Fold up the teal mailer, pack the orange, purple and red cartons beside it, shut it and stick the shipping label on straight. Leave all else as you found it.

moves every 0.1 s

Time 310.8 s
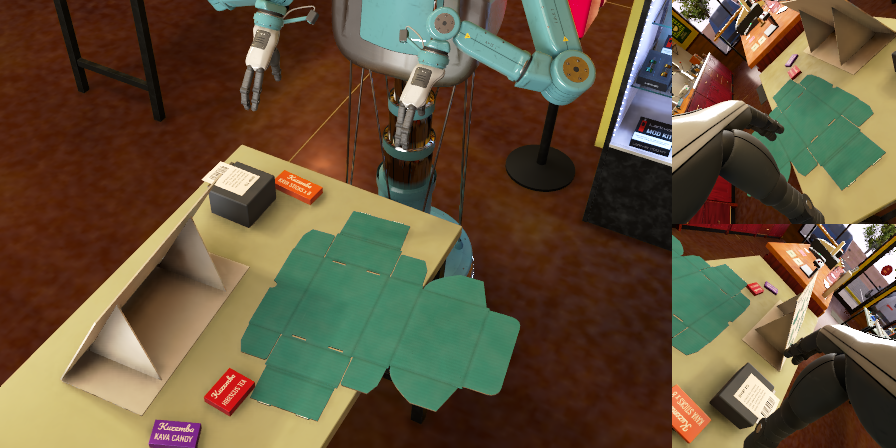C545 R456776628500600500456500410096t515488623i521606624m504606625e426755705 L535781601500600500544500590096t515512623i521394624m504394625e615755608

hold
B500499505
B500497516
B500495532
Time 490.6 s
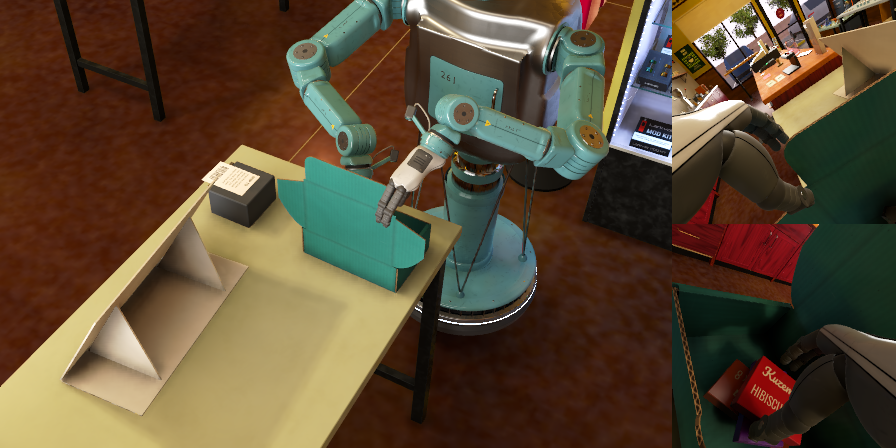C545 R512835571500600500507500400078t515500625i521592626m504594625e480783662 L522783540471596493550521584062t515492625i521414625m504414625e616771570

hold
hold
R500497500t500501500
R500488500
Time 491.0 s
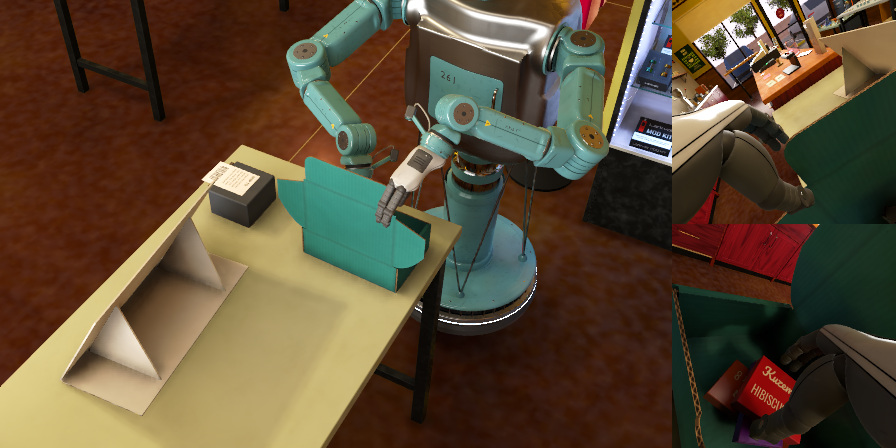C545 R512834571500600500507500400076t515501625i521592626m504593625e480782661 L522783540471596493550521584062t515492625i521414625m504414625e616771570

R500476501
R498463505495502500500
R493455509490505500500
R486454516487506500500e476485527 L500500501
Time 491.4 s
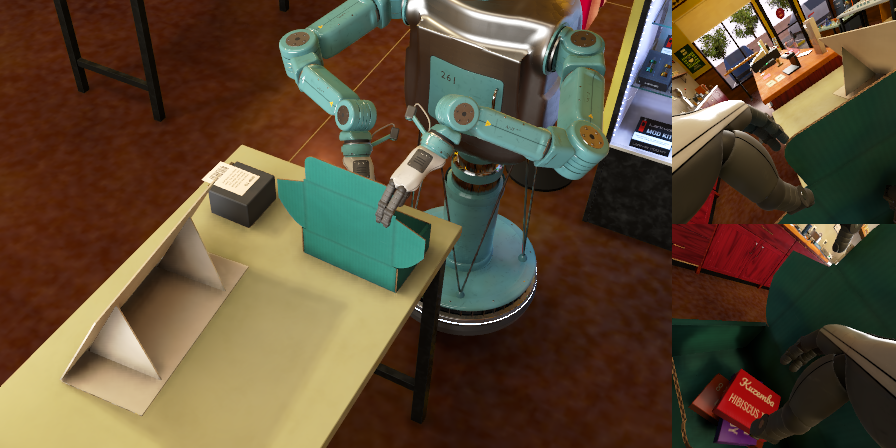C545 R510818573500600490503490401076t516501625i521592626m504592625e475777665 L522783540471596493550521584062t515492625i521414625m504414625e616771570

R479458521487506500500e475487532
R472465525487506500500e475492539
R467471526487506500500
R462477526487506501500
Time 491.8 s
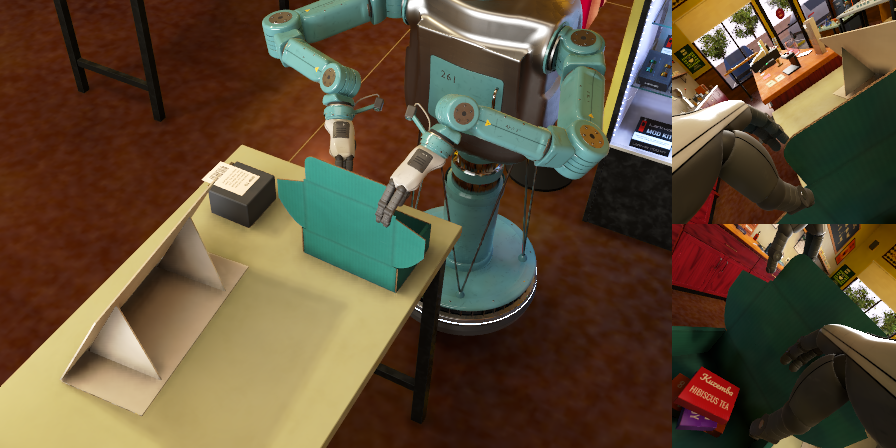C545 R498803583498596471494471405076t516501625i521592626m504592625e465774681 L522783540471596493550521584062t515492625i521414625m504414625e616771570

R458482524487506501500 L498500501
R455487520488506501500 L490501507
R452491516488507502500 L481502513e484496503
R450495510487507502500e494505534 L474503517
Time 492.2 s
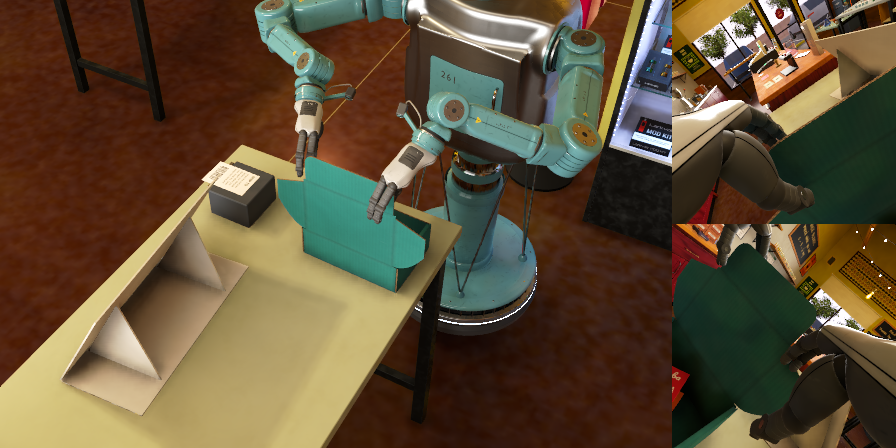C545 R478798590492588454486453413076t515501625i521592626m504592625e459776699 L517784544472596493550521584062t515492625i521414625m504414625e612771570

R450498503487506503500 L471503518
R451500494487506503500 L470505518
R453504486487506503500 L470508517
R462507474487506503500 L474514512502500499500
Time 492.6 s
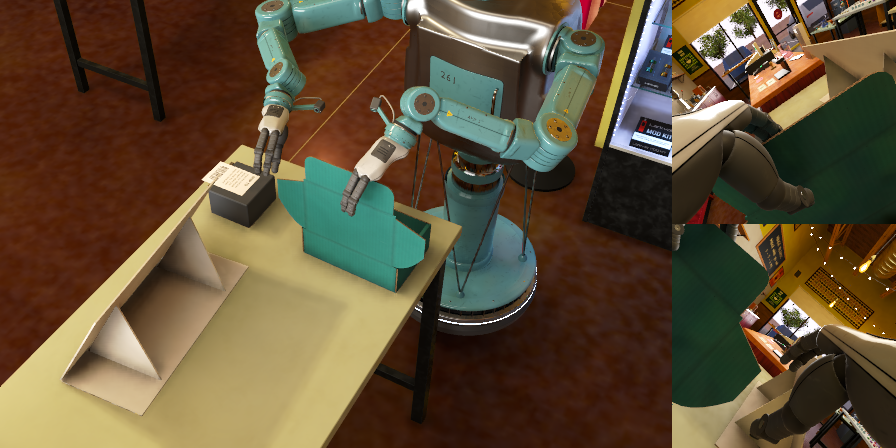C545 R457798586484578439481437425076t515501625i521592626m504592625e459781706 L504786551472596493550521584062t515492625i521414625m504414625e601770574

R474510466488506504500 L480518507503500498500
R492511468490506504500 L490513502
R506510477493505503500 L497505500
R509505488496503501500
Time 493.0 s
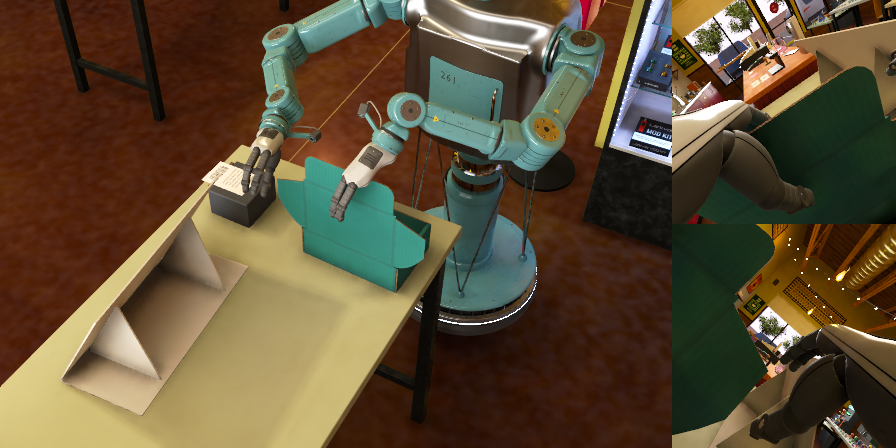C545 R455801574477569431479427434076t515501625i521592626m504592625e464793696 L500791552473596495550518585062t515492625i521414625m504414625e596772577

hold
R501500499499500500500
hold
hold
hold
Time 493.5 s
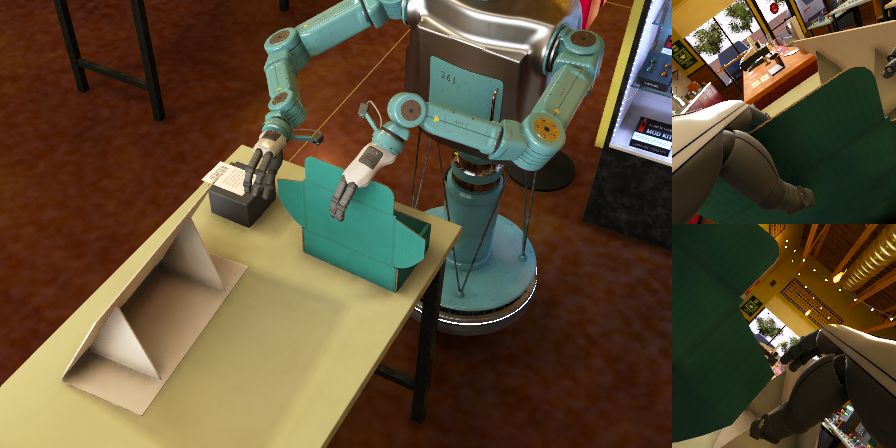C545 R455801574476568430479427435076t515501625i521592626m504592625e465795695 L500791552473596495550518584062t515492625i521414625m504414625e596772577

hold
hold
R500500501
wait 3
Rt500504500i500496500m500495500 L498504496501500500500
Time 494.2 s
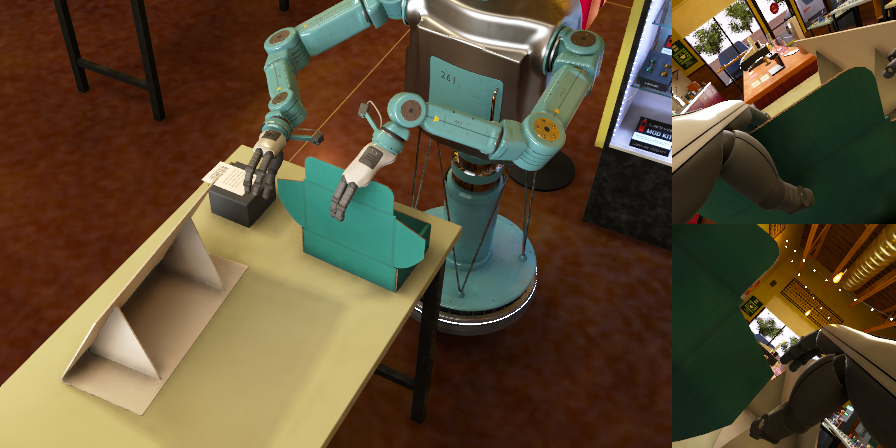C545 R455801574476568430479427435076t515501625i521592626m504592625e465795695 L500791552473596495550518584062t515492625i521414625m504414625e596772577

L496508492501501500500
Rt500504500i500496500m500495500 L497511494500501500500
Rt500501500i500501500m501500500 L499511498498500501500
Rt500508500i500495500m500497500 L501507501493500504500
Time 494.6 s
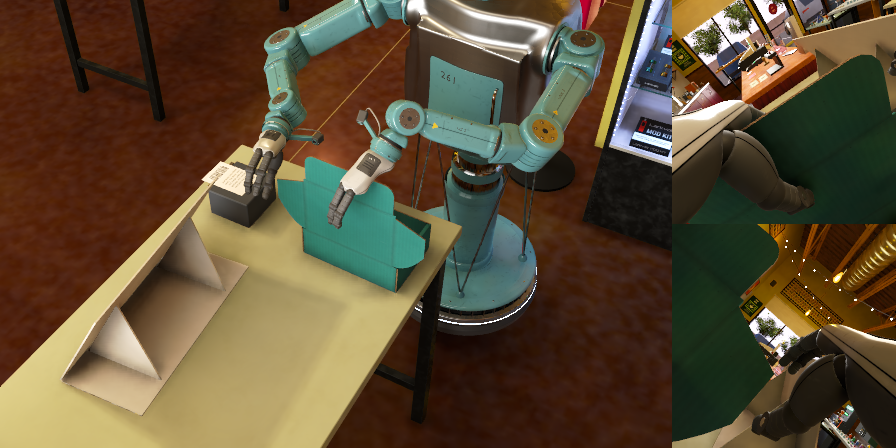C545 R455801574476568430479426435067t516505625i521588626m504587625e465795695 L499793550473596495551519584063t515492624i521414625m504414625e596773577

Rt500501500i500498500m500498500 L502505502489500507500e515510494
Rt500505500i500497500 L502506502487500508500
R500501499t500499500i500501500 L501507502487500508500
L502508503487500509500
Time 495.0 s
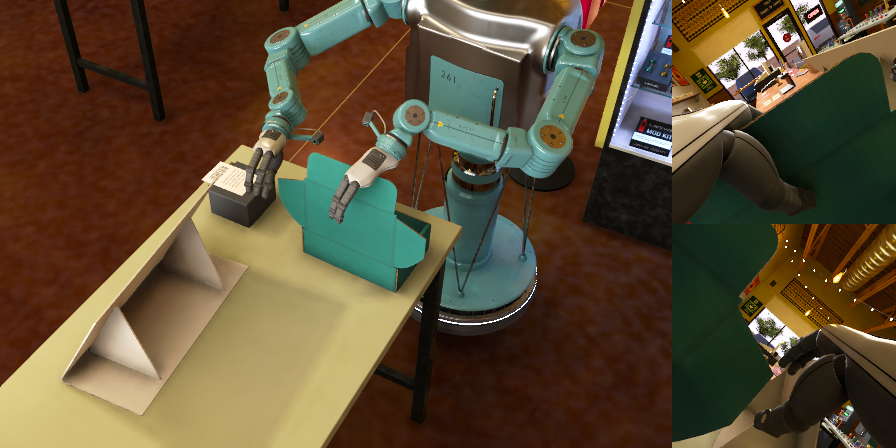C545 R455801574476568430479426436061t516509625i521585626m504586625e465795695 L500792551464591479549538579064t516494624i521414625m504414625e601776575

L503509505487500509500t499497500
L504512506489500507500
L504515507491499506500
L504518507492499506500
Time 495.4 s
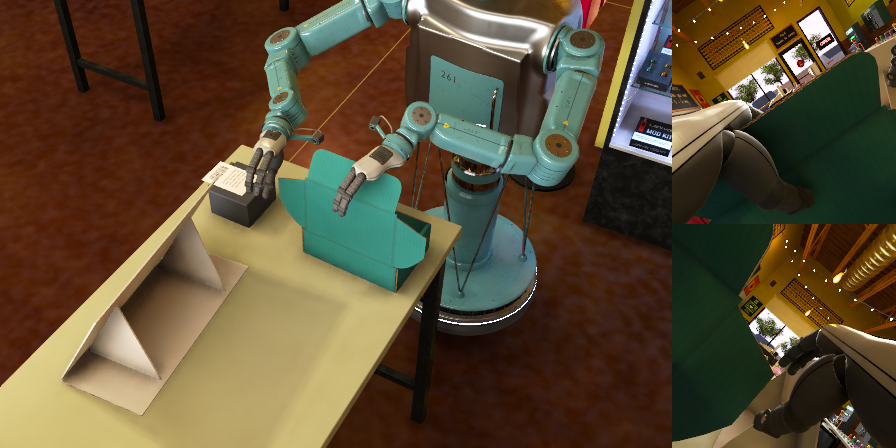C545 R455801574476568430479426435062t516508625i521586626m504586625e465795695 L501793553456583465544554572062t515492624i521414625m504414625e605781574

L504519507491500507500t500501500
L504519507489500508500t500501500
L504521507487500509500e511522504
L503521505486500509500e509522505
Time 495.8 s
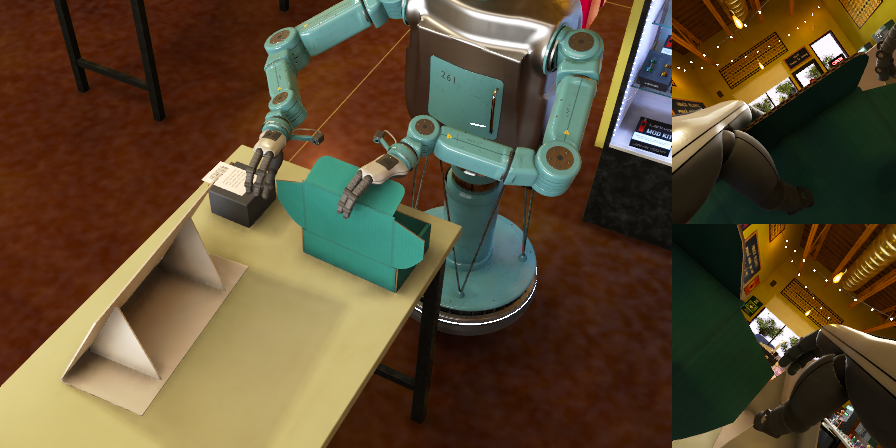C545 R455801574476568430479426435062t516508625i521586626m504586625e465795695 L503799556448572454538568563062t515492624i521414625m504414625e608790575

L501520503487500509500e507521506
L500515501492501506500
L500506500498501502500
L500491499506500497500
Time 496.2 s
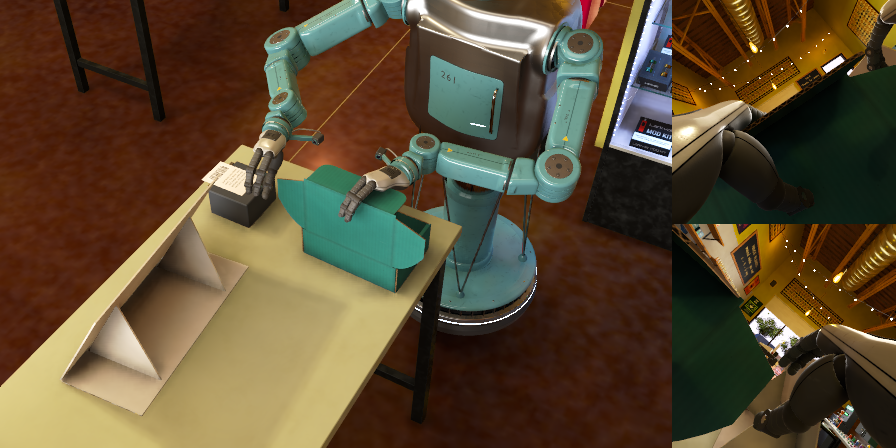C545 R455801574476568430479426435062t516508625i521586626m504586625e465795695 L503803556443562446533577554063t515492624i521414625m504414625e610795577

L499479498512499493500
L498473497514500492500
L497476496513501492500
L498486497508500495500
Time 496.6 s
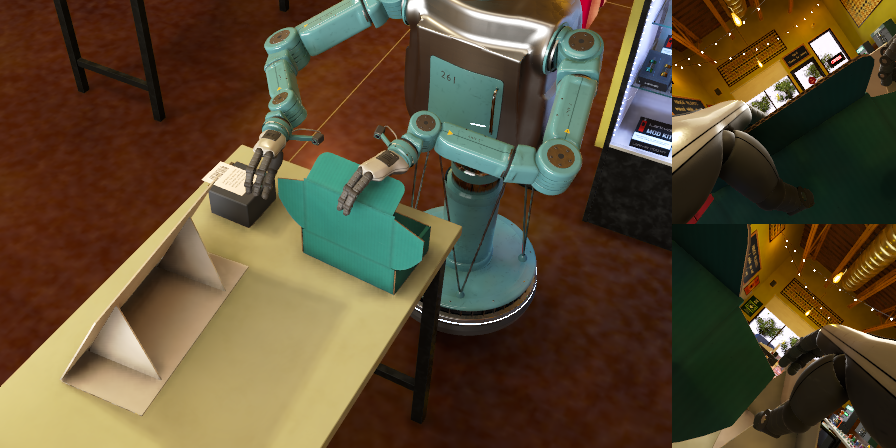C545 R455801574476568430479426435062t516508625i521586626m504586625e465795695 L503795555451577459541562567063t515492624i521414625m504414625e607786575

L499495499
hold
hold
L505495498500501501500
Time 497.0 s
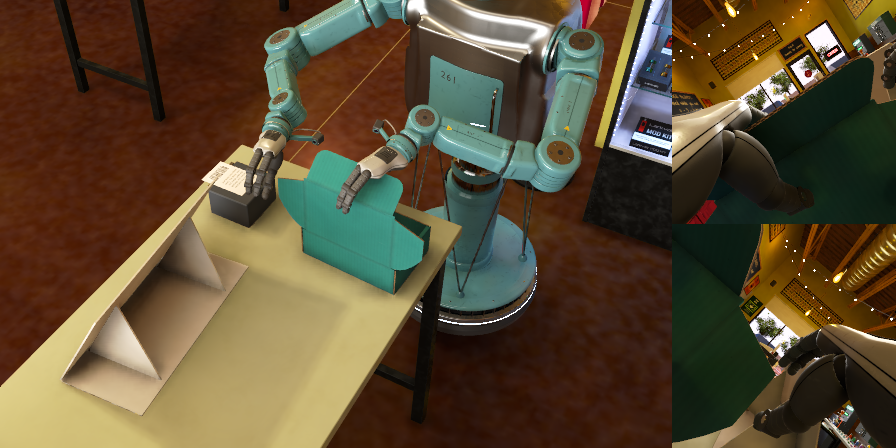C545 R455801574476568430479427435062t516508625i521586626m504586625e465795695 L503793555452579461542560569063t515492624i521414625m504414625e607785575

L513492496499503501500e516494493
R500500499 L525494487497503500500e530495490
R501500498500501500500 L534500479495502499500e540499490
R501500497 L538504473494502499500e545501493
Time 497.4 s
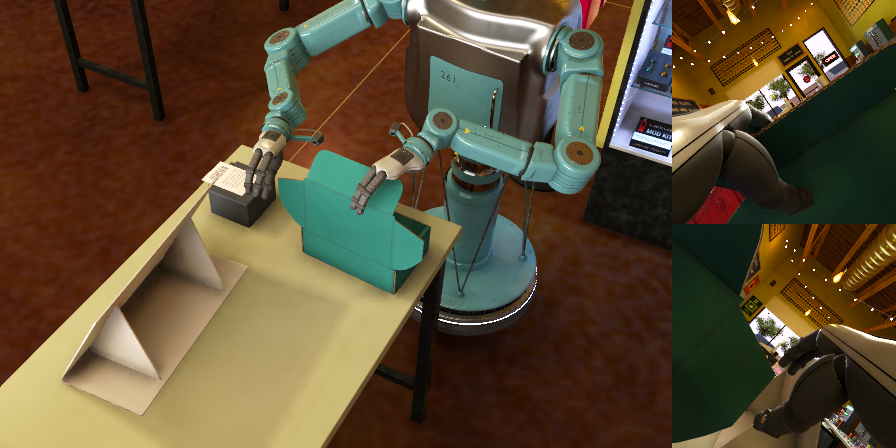C545 R455801573476568430479426436062t516508625i521586626m504586625e465795695 L512791550451577459544562565063t515492624i521414625m504414625e618783571

R501500497 L538506472493502500500e546501496
R500500498500501500500 L537507471493502500500e544501498
R501501498 L536510470494502499500e541502501
R501500497500501500500 L533512468494502499500e537502503
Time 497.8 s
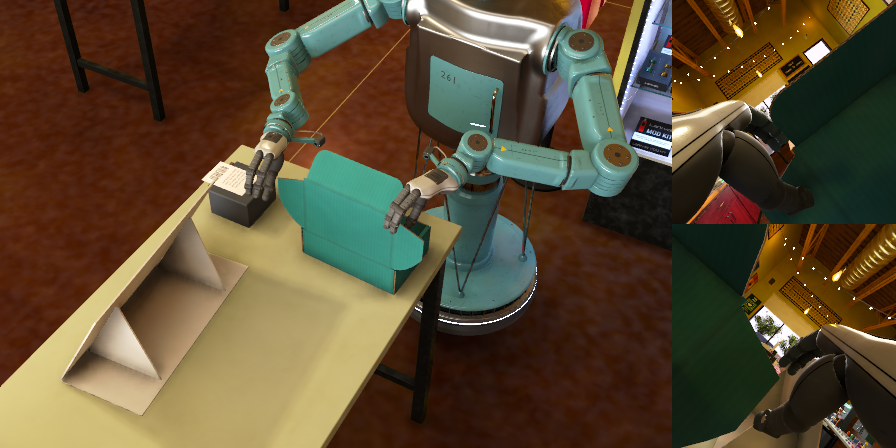C545 R455802572475568431478427436062t516508625i521586626m504586625e466796694 L528794538450573453546568557063t515492624i521414625m504414625e636784570

R501499497 L527513467493502500500e530502504
R500500498500501500500 L513517466494502500500
R500500498 L499517468494501499500
L494511480
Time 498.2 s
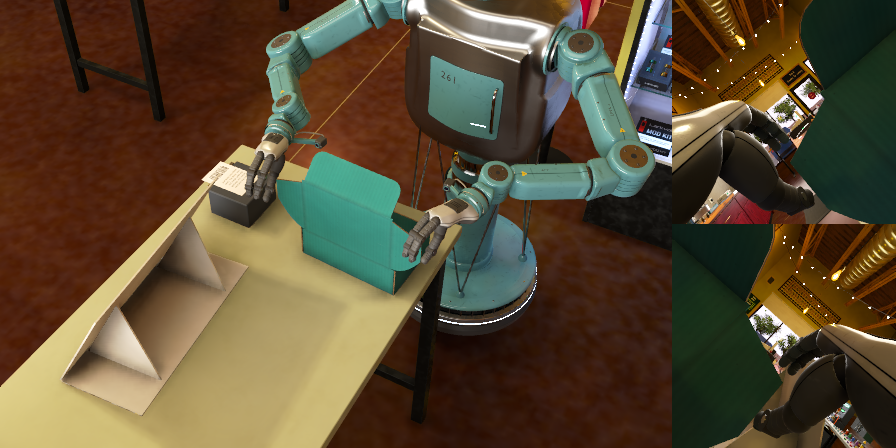C545 R456801571475568431477427436062t516508625i521586626m504586625e466796692 L534800524449569448548573549063t515492624i521414625m504414625e643786571

R500500499 L497504493
hold
R500500500
R500500501 L499500501500501500500
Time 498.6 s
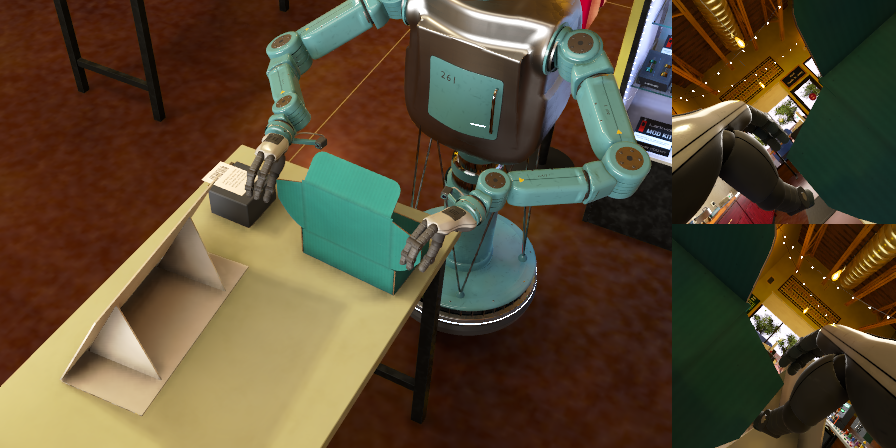C545 R456801571475568431477427436062t516508625i521586626m504586625e467796692 L533801522449568447548573548063t515492624i521414625m504414625e642787572

R505500503500501500500 L498500505
R510500506 L498500509500501500500
R511501506501500500500 L499500511
R509501505502499499500 L500500510501502499500
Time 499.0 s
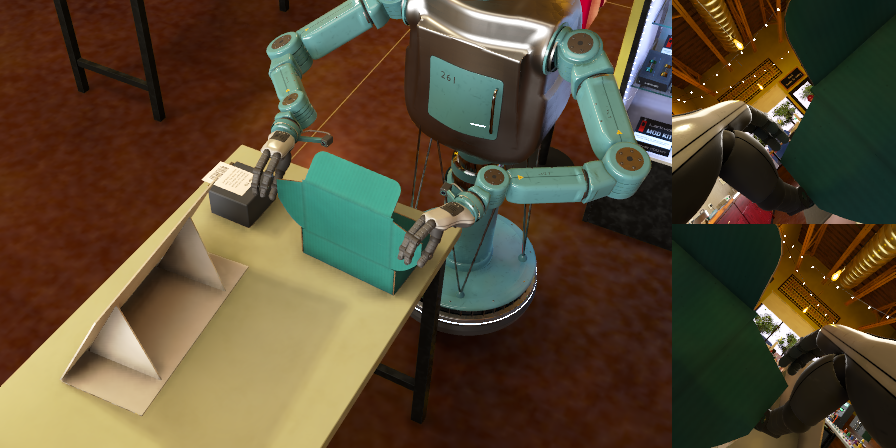C545 R459802573474568432477427436062t515508625i521586626m504586625e467797693 L533801526449568448549573548063t515492624i521414625m504414625e642787572

R509501503503498499500 L499500509502502498500
R510500502504498499500t500499500 L498500509503503497500t501500500
R511500503504497498500e495489502 L499501511504503497500
R513500506505496497500t503500500 L501500514504503497500t505499500
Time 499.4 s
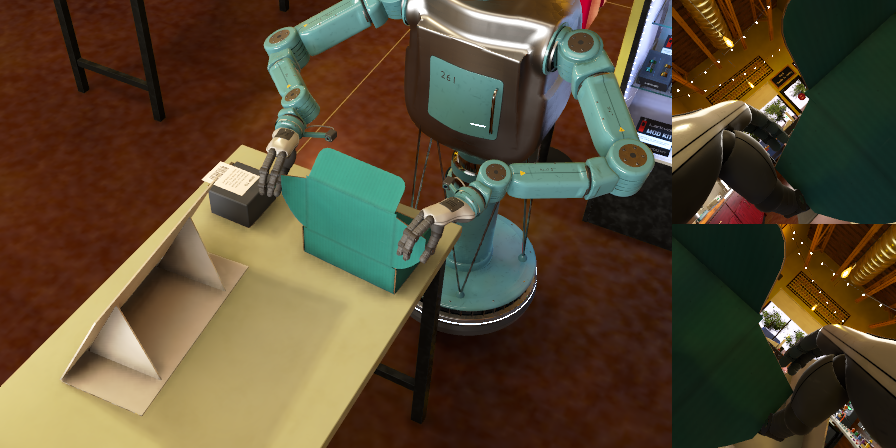C545 R463802575478573435478431431064t510507624i521586626m504586625e465794694 L533802529450573453554569549064t510493624i521414625m504414625e643785571

R515501508505496497500t506501500 L501500518505504496500
R517501507505496497500 L499501519505504496500t508498501
R514500503t510503501 L497500514504503498500t510497501
R509499499501499498500t511503501 Lt512496501
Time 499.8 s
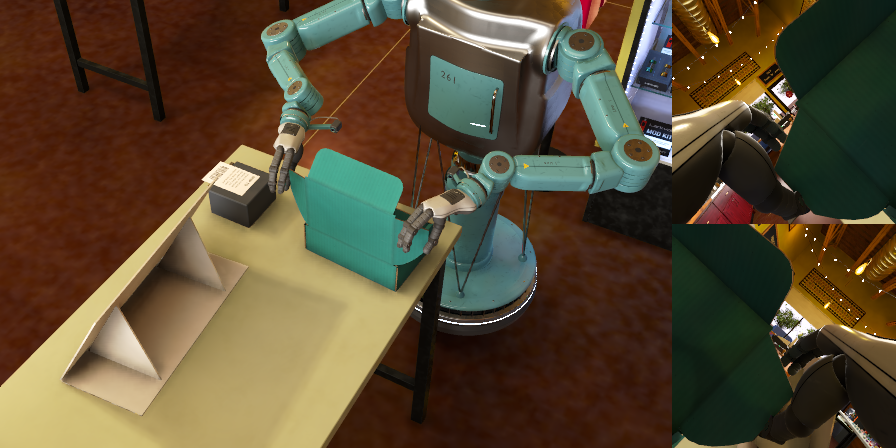C545 R467802578482577439480436426065t511506624i521586626m504586625e463790696 L534802535451577459560563549065t510494624i521414625m504414625e645782571

R504501498t512504501 Lt513496501
Rt510504500 Lt510496501
Lt508497500
L499501501
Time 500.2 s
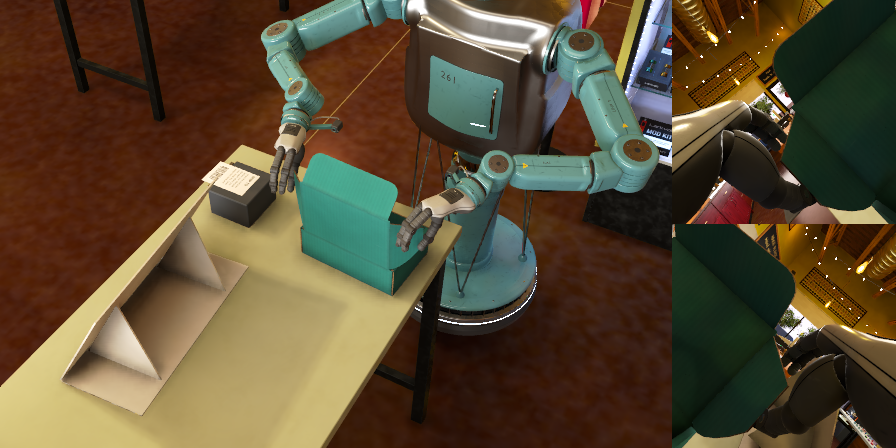C545 R468802578483577439479436426062t519509624i521586626m504586625e463790696 L533802535451577460560563549062t519491625i521414625m504414625e645782571

Rt503502500 Lt504498500
Rt502501501 Lt502499500
R502500499501500499500t501501501 L499500501501500500500t501499500
R509500499503498497500 L497500507503502499500t500499500
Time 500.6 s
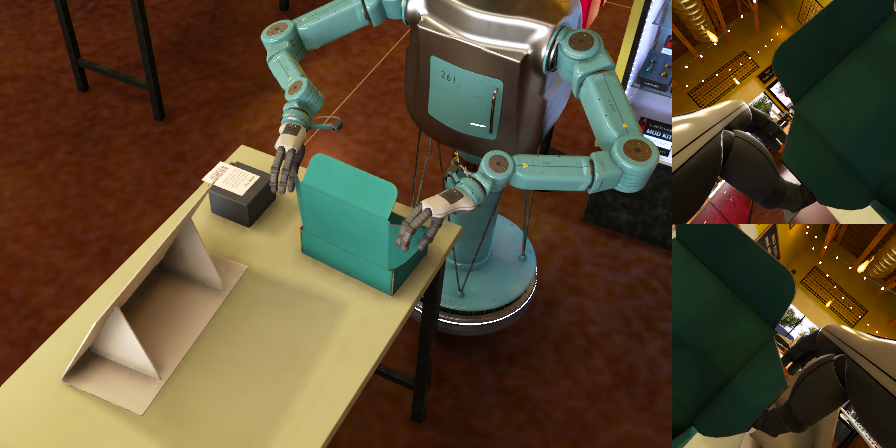C545 R468802578484578440479438425063t518508625i521586626m504586625e463790696 L533802536451578461560563550061t518491624i521414625m504414625e645782571

R515501500505495496500t500501500 L494501513506504497500
R514501500505494494500 L494501513508506497500t500500501
R509501499505494492500t500501500 L495501508509506499500
R507501498504494492500 L496501505509506500500t500500501e499488498
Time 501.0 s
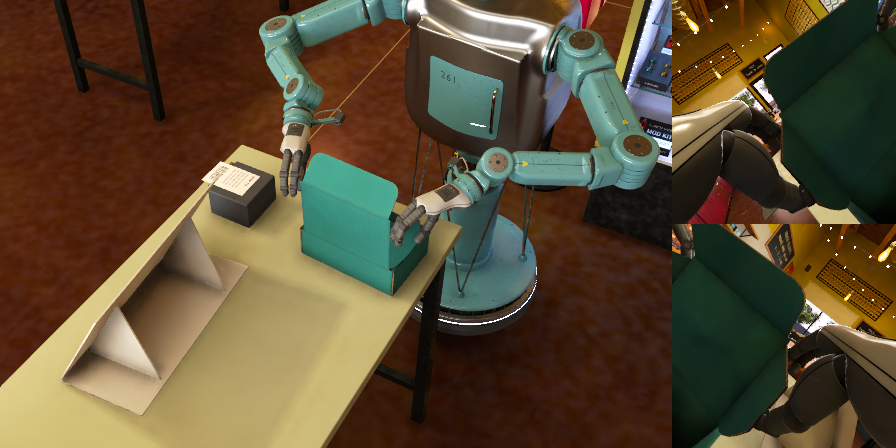C545 R474803578496583445481445419062t516508625i521586626m504586625e462786695 L531803541451583474566555551062t516492625i521414625m504414625e644778570

R506501498504494492500 L496501505509506499500t500499500
R506501498504494492500t501500500 L496501504509506499500t500500499
R505501498504494491500 L496501504510506500500
R505501497505494491500 L496501504510506500500
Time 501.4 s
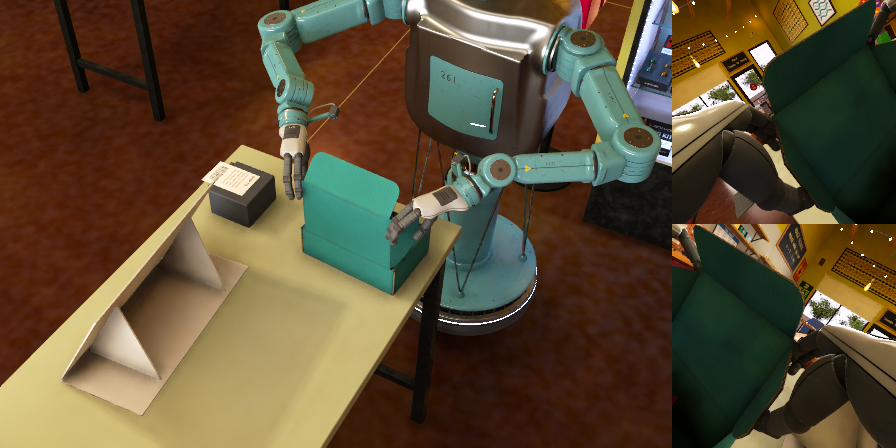C545 R476804578511586450482452414063t515508625i521586626m504586625e461782694 L529804543450586490571547552063t514493624i521414625m504414625e643773569

R506502497505494491500 L495501504510506499500
R506501497504495492500i500499500 L495501504510505499500
R506502498504495492500 L495502504509505500500t503497500
R506502497504495492500t502502500i501499500 L495502504509505500500i501500500
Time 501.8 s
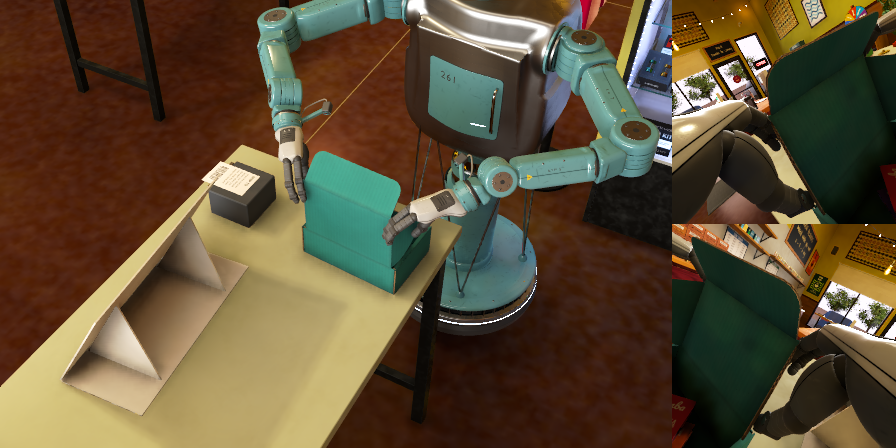C545 R478804577525586457483460410064t515507624i520586626m504586625e461779692 L528804544450586506575540552064t514494624i520414625m504414625e642769569

R506502496505495491500 L495502504510505499500
R507503495506494488500 L493503504513506499500i502500501
R508504494507493487500t503503500 L491504505515507499500t503497501
R506503495505495491500t503504500 L493503504510506499500t503496501
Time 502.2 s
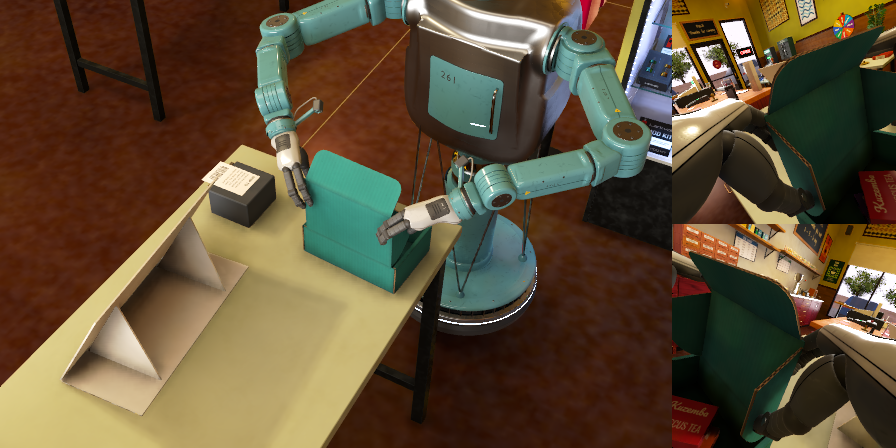C545 R481805575543584466485470406064t515506624i521585626m504586625e463779687 L526805546452584526580530553064t515493624i522414626m504414625e638769568

hold
Lt502497500i500498500
Lt501494500i499502500m500502500
R501501499501499499500t502504500 L499501501501500499500t501488499i499506499m500504499
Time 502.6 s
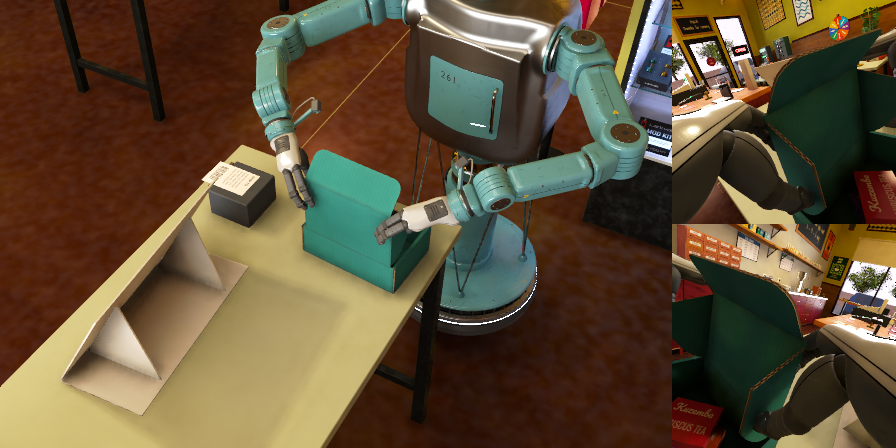C545 R482806575544584468485471405064t515507624i521585626m504586625e464780686 L525805547453584527581529552062t515491625i521414626m504415625e636770568

R503502498503498496500i500500499 L497502502505502499500t501477498i499514499m500508499
R504503496505497492500 L494503503509503499500t503469494i499519498m500510498
R505503493505498489500 L493504503512503499500
R505503493505499489500t502504500i500501500 L493506504513501500500t503474492i500521496m500514498
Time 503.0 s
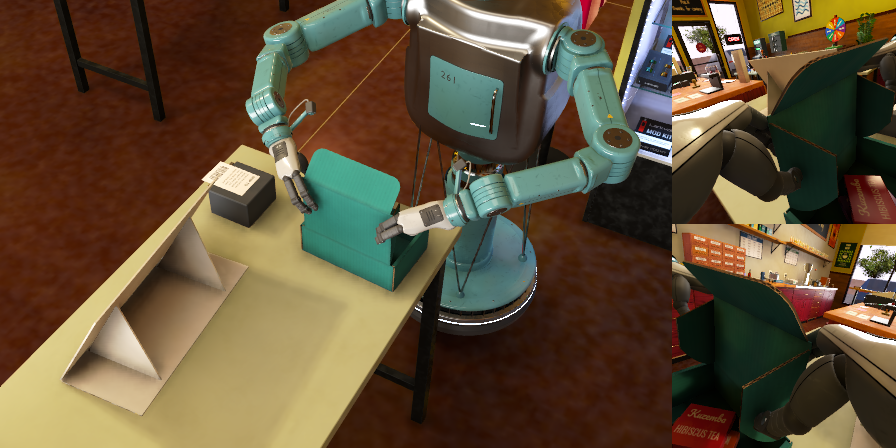C545 R484806574555579474486479403063t515508624i521585625m504586625e466781681 L523806548454579540582521553025t516467621i520428625m504426623e633773568

R504502496503499493500 L493506504514499501500i500520495m500513499
Ri500500501 L493507503515496501500t502484495i500519495m500512499
Rt503503500 L493508503515495502500t501484494i500518495m500509499
L493508503515494503500t501483494i500516496m500507499
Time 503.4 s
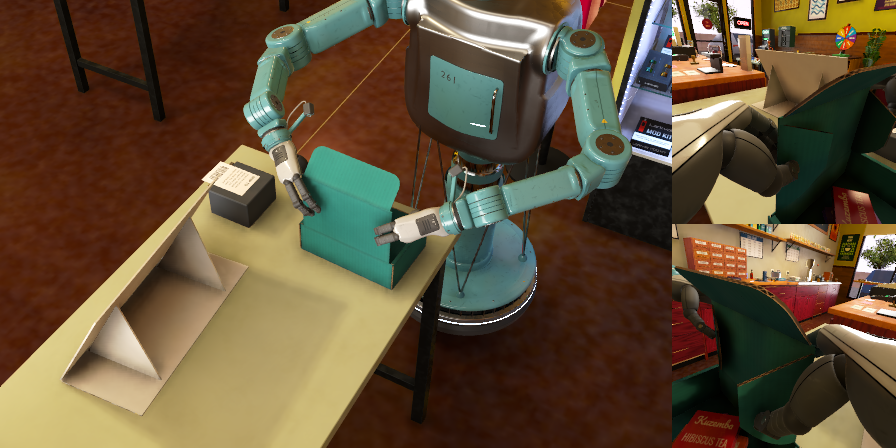C545 R485807573559577476486481403063t515508624i521586625m504586625e467782679 L520806549448567553578512561003t517459620i521440622m504441622e629777569

L493509502515494503500t501483493m500506499
L493509502513495502500t501483493i499512497m500505499
R499500499 L494509502509496501500t500482492i499514495m500505499
L494509502506497500500m500505499
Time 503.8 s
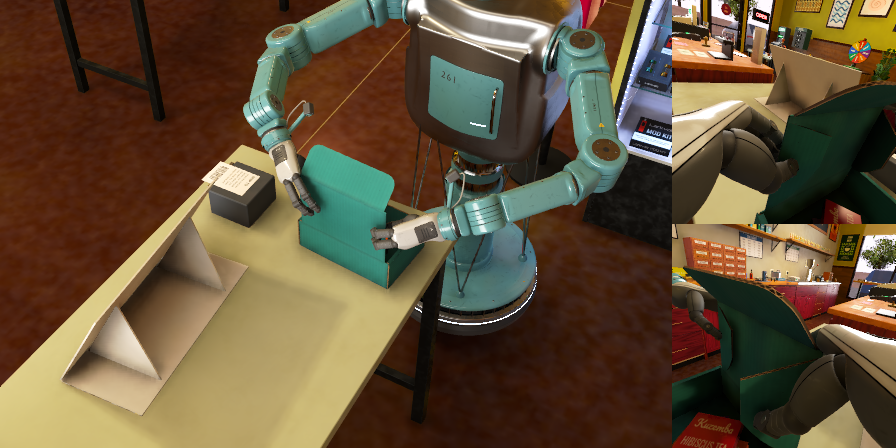C545 R484807573559577476486481403062t516509624i521586626m504586625e467782679 L518806549441556558573506569000t517457621i521442623m504444622e628780569

Rt501502501 L494509503504498500500t500481492i499515495m500506499e497500500
Re499496501 L494509503503498499500t500481491e497499500
L495509503502498499500t500480491m501507498
L495509503502499499500i499516494m501508497
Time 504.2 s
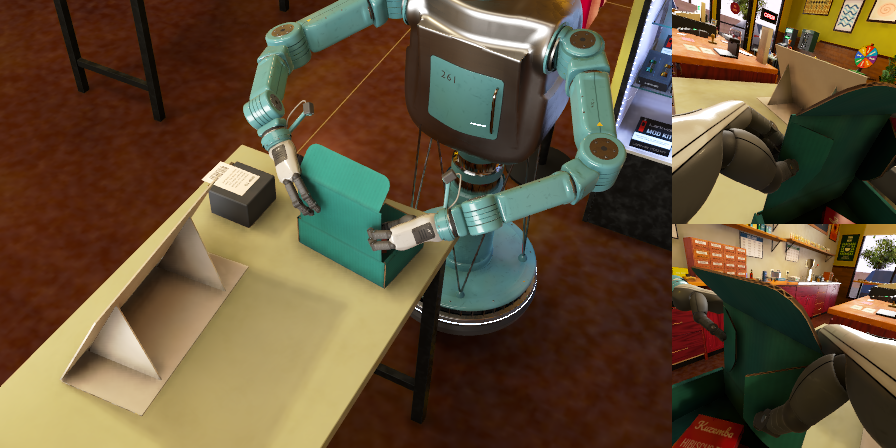C545 R484806573559577476486481403062t516509625i521586626m504586625e467781679 L516806549438553558570504572000t516457621i521442624m504444623e627780569

L495510503502499499500
Rt501501500 L495510502503498499500
L496510503
L496510503502499499500
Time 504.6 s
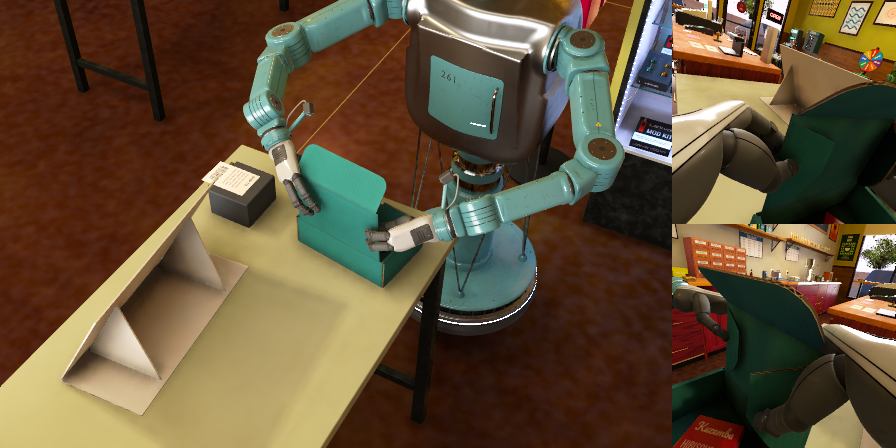C545 R484806573559577476486481403062t516508625i521586626m504586625e467781679 L514806548436551557568502574000t516458621i521443624m505445623e627780569

Rt500501499 L496510503502499499500
hold
L498510504501500499500t500479490i499514494m500509496
L498510504501500499500
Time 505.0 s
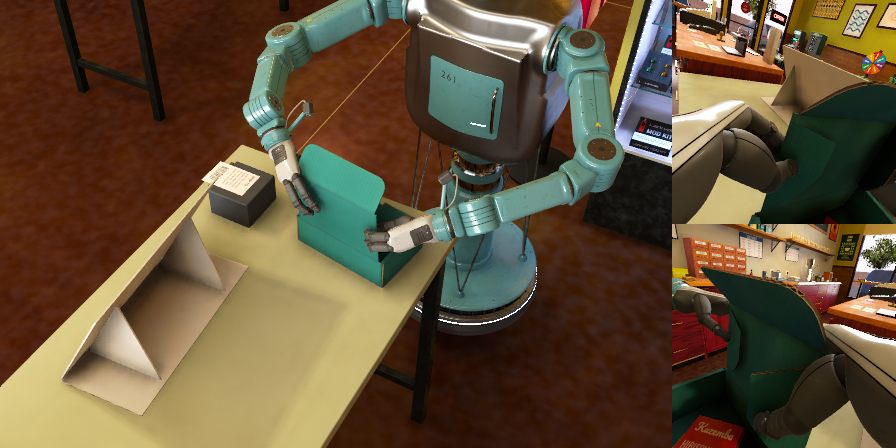C545 R484806573559577476486481403063t515508624i521586626m504586625e467781679 L514806548434549557566502575000t516458621i520443624m505445623e626780569

hold
Rt501501500
hold
Lt499480491m500509495
R500501500500501500500t500501501 L499509504
R501502507499502501500 L502509507498501500500
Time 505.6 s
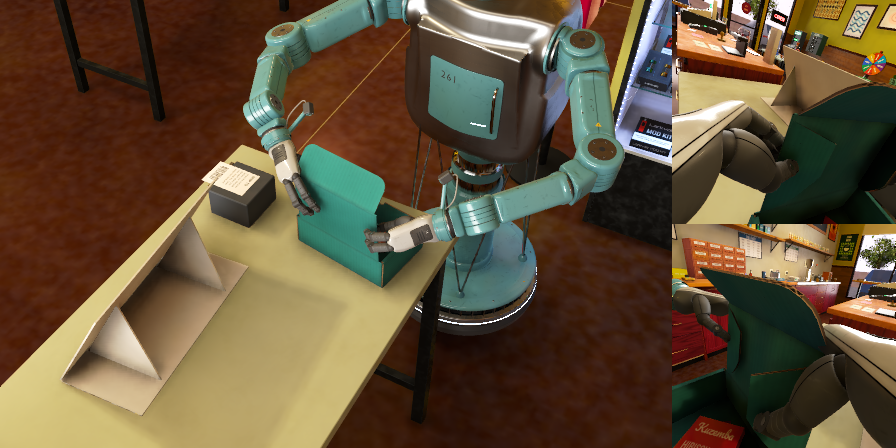C545 R484806574559577476485481403063t515507624i521586626m504586625e467781679 L514806548434549557566502575000t516458622i520443624m504445623e627780569

R502503515497504502500 L505508511495501503500
R503505521496505502500t501502500 L508509514493500505500
R504507523495505502500 L510510516492500505500m501510494
R505509522494504503500 L511513516491501506500
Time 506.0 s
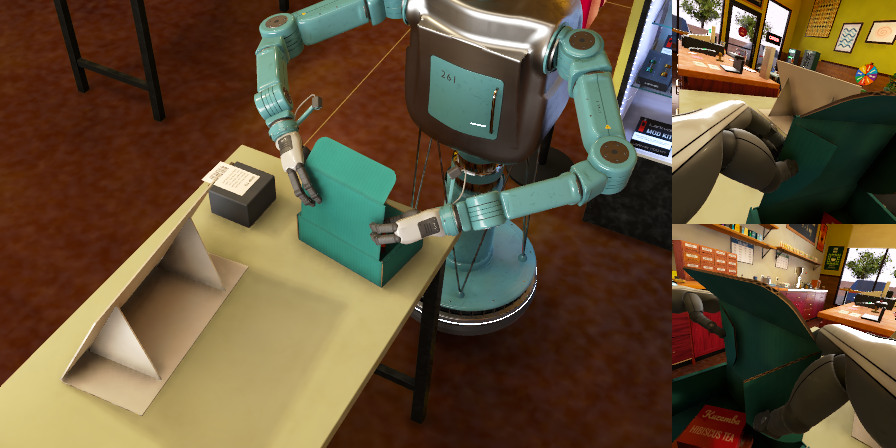C545 R486808582554577467479474406062t515508624i521586626m504586625e462782691 L517806553430549551565516574000t515458622i520443624m503444623e634782570

R506509520493503503500 L511514516491501506500
R505506513 L507513511495501503500
L503512506498501500500t499481491m502513494
R499501499500500500500
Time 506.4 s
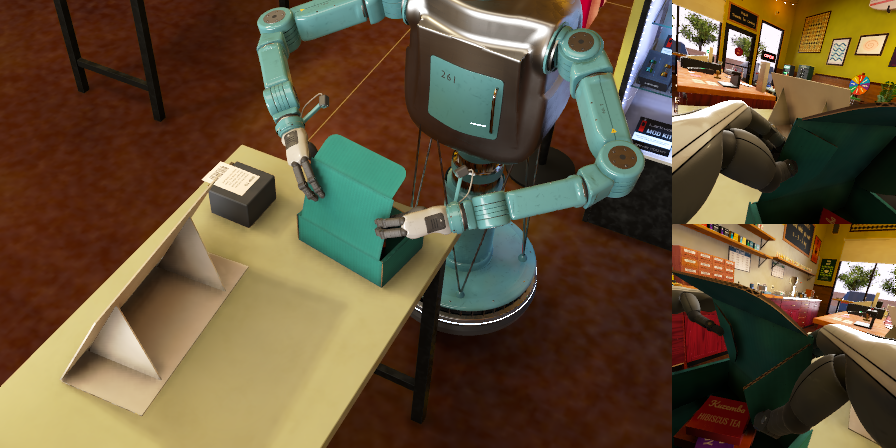C545 R487810587552577462478469408062t515509624i521586626m504586625e461783699 L519807556427549547564526573000t515457621i520443624m505443623e639786571

hold
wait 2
R500501499
R501503503499501502500t500501500 L503512506498501500500
R502507511496502505500t500501500 L508516512494501504500
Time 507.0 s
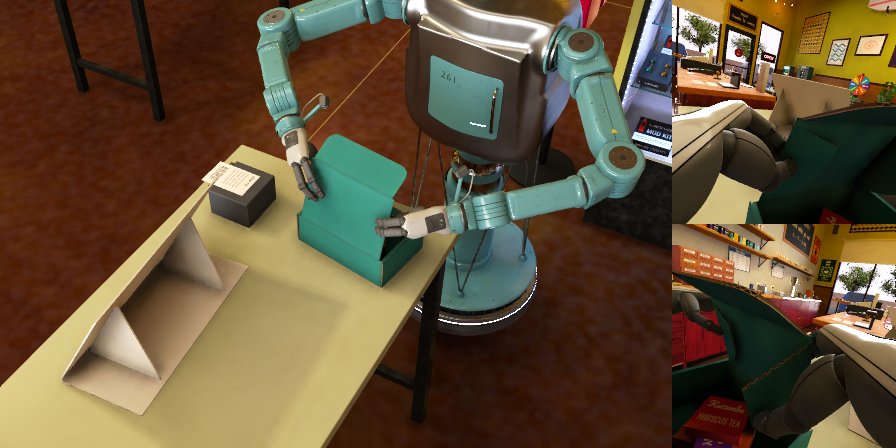C545 R488811587551577461478468408062t515508624i521586626m504586625e460783700 L520808556426549547564527572000t515458622i520443624m506443623e639786571

R504511515494502507500t499500500 L511520516491501507500i500513495m499513493
R507513513493501506500 L510522516491501507500
R508514510493500506500 L508523513491501506500
R507514508493500505500t501500500 L506523511492500505500t504477488i499514493m499509497
